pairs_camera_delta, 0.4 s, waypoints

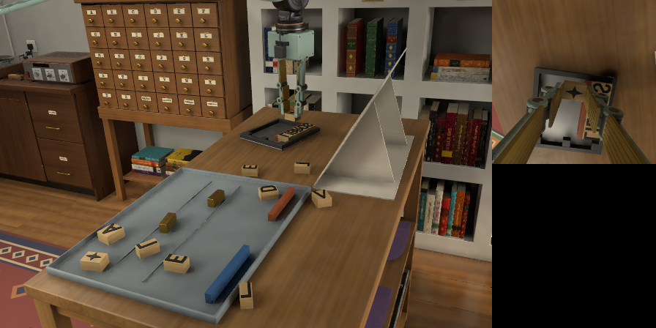R 147 -180 1504, 6 91 41, 72 25 -65, 41. Camera 533, -6 -91 -41

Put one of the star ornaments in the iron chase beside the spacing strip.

position x=+1 y=+17 z=+7 grip=-4
